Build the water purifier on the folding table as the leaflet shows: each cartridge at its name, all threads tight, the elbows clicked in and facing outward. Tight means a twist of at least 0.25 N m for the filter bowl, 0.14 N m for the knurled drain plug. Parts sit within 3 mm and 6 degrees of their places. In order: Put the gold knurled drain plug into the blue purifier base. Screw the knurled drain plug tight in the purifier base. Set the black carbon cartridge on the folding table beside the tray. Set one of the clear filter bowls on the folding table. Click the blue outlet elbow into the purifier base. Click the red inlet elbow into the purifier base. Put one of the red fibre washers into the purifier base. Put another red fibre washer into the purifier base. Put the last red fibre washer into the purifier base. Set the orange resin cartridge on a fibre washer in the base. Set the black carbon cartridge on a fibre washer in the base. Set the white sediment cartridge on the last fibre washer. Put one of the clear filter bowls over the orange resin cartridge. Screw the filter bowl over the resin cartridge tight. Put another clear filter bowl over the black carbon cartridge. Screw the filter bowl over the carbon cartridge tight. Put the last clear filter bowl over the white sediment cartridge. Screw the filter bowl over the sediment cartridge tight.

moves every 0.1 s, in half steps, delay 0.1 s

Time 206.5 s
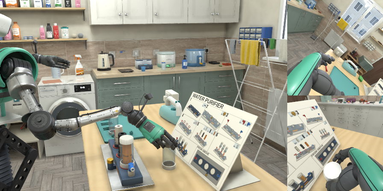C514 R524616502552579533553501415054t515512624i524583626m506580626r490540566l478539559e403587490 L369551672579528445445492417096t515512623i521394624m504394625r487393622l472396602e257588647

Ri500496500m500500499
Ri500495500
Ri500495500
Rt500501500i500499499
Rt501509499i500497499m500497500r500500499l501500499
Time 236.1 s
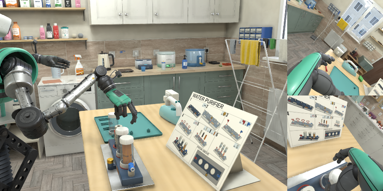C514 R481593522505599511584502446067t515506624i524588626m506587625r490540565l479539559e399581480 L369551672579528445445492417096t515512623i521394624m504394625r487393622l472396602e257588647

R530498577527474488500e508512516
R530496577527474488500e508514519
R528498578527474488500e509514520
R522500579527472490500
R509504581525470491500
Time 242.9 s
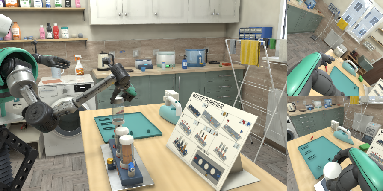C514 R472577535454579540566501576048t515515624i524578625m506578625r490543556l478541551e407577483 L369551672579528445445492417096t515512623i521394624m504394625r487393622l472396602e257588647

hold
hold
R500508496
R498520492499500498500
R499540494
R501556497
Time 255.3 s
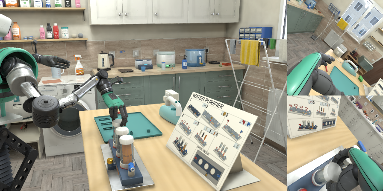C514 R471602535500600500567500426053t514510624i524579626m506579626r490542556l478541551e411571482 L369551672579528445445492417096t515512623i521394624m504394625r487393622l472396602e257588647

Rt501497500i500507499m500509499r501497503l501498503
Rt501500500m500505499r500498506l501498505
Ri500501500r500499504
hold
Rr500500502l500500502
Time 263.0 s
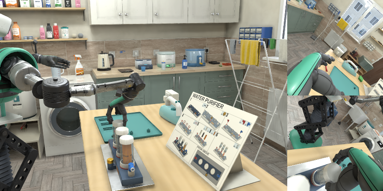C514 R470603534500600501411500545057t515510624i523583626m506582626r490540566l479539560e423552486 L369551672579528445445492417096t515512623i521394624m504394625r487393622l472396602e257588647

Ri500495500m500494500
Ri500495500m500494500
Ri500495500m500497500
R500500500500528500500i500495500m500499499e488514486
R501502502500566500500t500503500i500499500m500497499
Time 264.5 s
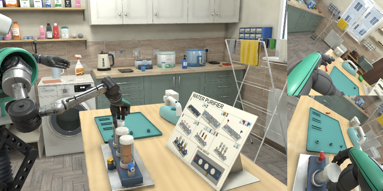C514 R471603535500600500526500597047t513512624i524574625m506574626r490540559l479540554e395571471 L369551672579528445445492417096t515512623i521394624m504394625r487393622l472396602e257588647

R498500501500556500500r500501498l500501498
R496500500500554500500
R496500500500552500500
R496500502500552500500t505524496r499502499l500501499
R496500502500552500500
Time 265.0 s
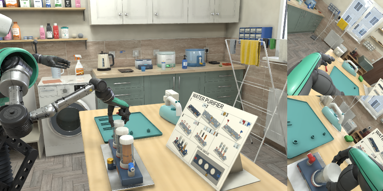C514 R471603535501600500578500563047t514512624i524574625m506575626r490541556l478541551e388576471 L369551672579528445445492417096t515512623i521394624m504394625r487393622l472396602e257588647

R496500500500552500500
R496500502501552502500
R496500502499552503500
R495500503498552501500
R495500503498554501500e528496510
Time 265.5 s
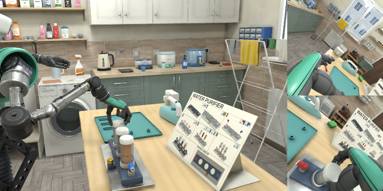C514 R471603535500600500598500520047t515512624i524574626m506575626r490543556l478542551e389579473 L369551672579528445445492417096t515512623i521394624m504394625r487393622l472396602e257588647

R496500502498554501500
R496500502499552503500e540488511
R496498502499552503500
R496498502498552501500e545486517
R496498502498552501500
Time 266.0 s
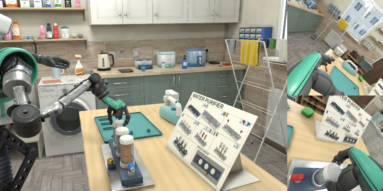C514 R471603534500600500596500473047t515512624i524574626m506575626r490543556l478542551e397577476 L369551672579528445445492417096t515512623i521394624m504394625r487393622l472396602e257588647

R496498502498552501500
R496498502499554503500
R496498502499554503500e551476523
R496498500499540503500t510523497m499483495e541468512
R497498499500492500500e490508498
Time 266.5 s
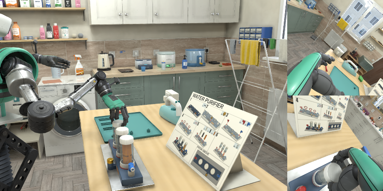C514 R472603535501600500574500432047t509513624i525574625m507576626r490543556l478542551e408575482 L369551672579528445445492417096t515512623i521394624m504394625r487393622l472396602e257588647

Rt516523497i497488497
hold
hold
hold
Rt509518498i498491498m500488496
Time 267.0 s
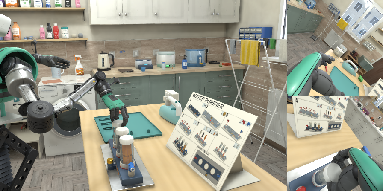C514 R472603534501600501576500435047t512512624i525574625m506575626r490543556l478542551e406576481 L369551672579528445445492417096t515512623i521394624m504394625r487393622l472396602e257588646

R498496501t503506500i499497500m500496499
Rt500499500i500501500m500501500
Rt500499500i500501500m500501500
Rt501498500i500502500m500501500
R498498501t501498500i500502500m500502500
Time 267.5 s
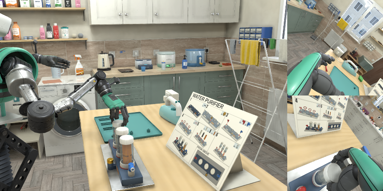C514 R472603535501600501576500435051t512510624i525576626m506577626r490543556l478542551e406576482 L369551672579528445445492417096t515512623i521394624m504394625r487393622l472396602e257588646

Rt501495500i500507500m500506500r500499501l500499501
Rt501493500i499511500m500512499r500499502l501497503
Rt502497500m500508499r500498506l500499504
Rt502500500r500499504l501499503
R500494500l501500505
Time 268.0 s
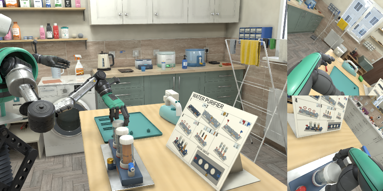C514 R471603535501600501576500435068t514505624i524587626m506588625r490541560l478540554e407576482 L369551672579528445445492417096t515512623i521394624m504394625r487393622l472396602e257588646

R500484500t501501500m500499500r501498503
R499464498r500498503l500500504
R496442497502498499500r500499503l500500502e514478497
R491434491507490496500e498478483
R480442479514480492500r500501501e461508473
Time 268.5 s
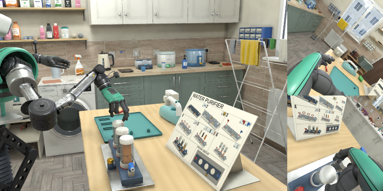C514 R471594534501600502577500436067t515506624i524588626m506587625r490539564l478539559e408574482 L369551672579528445445492417096t515512623i521394624m504394625r487393622l472396602e257588647

R471454468522474491500r500501501e428540475
R469458462523472488500r500501501
R471460463522472486500
R472464465523470488500r500500501
R474466468521472489500
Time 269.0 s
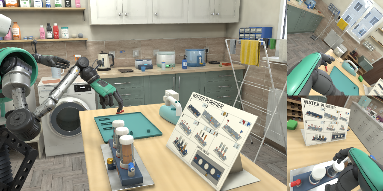C514 R464582527509597522590502456067t515506624i524588626m506587625r490540566l478539559e392582477 L369551672579528445445492417096t515512623i521394624m504394625r487393622l472396602e257588647

R476470472518476491500
R482476478514482492500
R487484484511488494500
R494492492505492497500
hold
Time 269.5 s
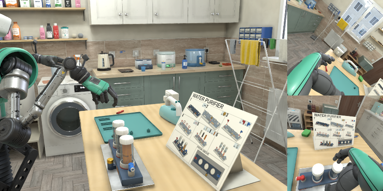C514 R459575522510593536596500473067t515506624i524588626m506587625r490540566l478539559e380590480 L369551672579528445445492417096t515512623i521394624m504394625r487393622l472396602e257588647

hold
hold
hold
hold
hold
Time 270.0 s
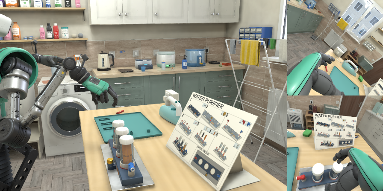C514 R459575521510593536596500473067t515506624i524588626m506587625r490540566l478539559e379591480 L369551672579528445445492417096t515512623i521394624m504394625r487393622l472396602e257588647

hold
hold
hold
hold
hold
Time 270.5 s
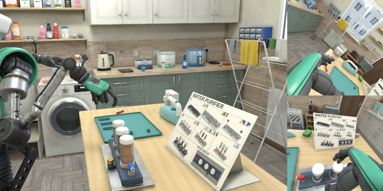C514 R459575521510593536596500473067t515506624i524588626m506587625r490540566l478539559e379591480 L369551672579528445445492417096t515512623i521394624m504394625r487393622l472396602e257588647

done
